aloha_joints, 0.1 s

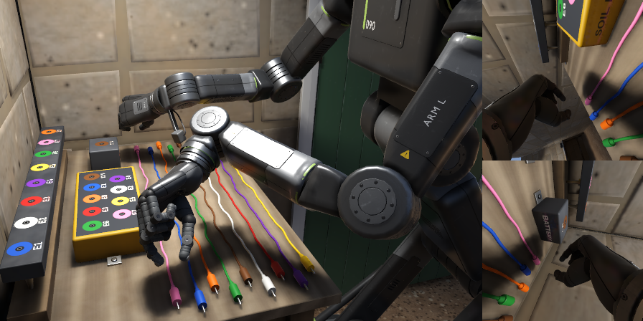R joints 24 29 -33 90 -21 -74 8, 538 -372 76, 10 -79 -60, 99 12 0, 11, tips 15 28 124, 15 65 126, 6 44 74, -10 40 66, -21 39 60. L joints 30 11 -52 89 -33 -107 23, 466 199 75, -10 79 -60, -99 -12 0, 11, tips 15 -28 124, 15 -65 125, 6 -43 75, -10 -40 66, -21 -39 60. Torso joints 370. Base. Camera 465 724 460, -18 -90 -41, -98 19 2
[0.519, 0.189, -0.905, 1.548, -0.575, -1.871, 0.407, 0.11, 0.015, -0.028, 0.124, 0.015, -0.065, 0.125, 0.006, -0.043, 0.075, -0.010, -0.040, 0.066, -0.021, -0.039, 0.060, 0.422, 0.512, -0.578, 1.577, -0.369, -1.294, 0.148, 0.12, 0.015, 0.028, 0.124, 0.015, 0.065, 0.126, 0.006, 0.044, 0.074, -0.010, 0.040, 0.066, -0.021, 0.039, 0.060, 0.370, 0.000, 0.000, 0.000]

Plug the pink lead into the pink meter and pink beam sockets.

[0.500, 0.183, -0.909, 1.499, -0.583, -1.826, 0.448, 0.11, 0.015, -0.029, 0.125, 0.014, -0.065, 0.126, 0.006, -0.044, 0.075, -0.010, -0.040, 0.066, -0.021, -0.039, 0.060, 0.408, 0.496, -0.588, 1.525, -0.400, -1.249, 0.186, 0.12, 0.015, 0.029, 0.125, 0.015, 0.065, 0.126, 0.006, 0.044, 0.074, -0.010, 0.040, 0.066, -0.021, 0.039, 0.059, 0.370, 0.000, 0.000, 0.000]
